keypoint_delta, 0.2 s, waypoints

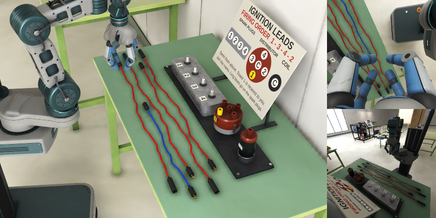R -144 917 1308, -1 100 -1, -66 0 75, 36, tips 0 -27 158, 28 0 158, 0 28 158, -28 0 158. Base. Camera 1204, 0 65 76, 100 0 0

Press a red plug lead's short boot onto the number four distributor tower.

R519530589509500503495500501t500500500i500500500m500500500r500500500 B500500500
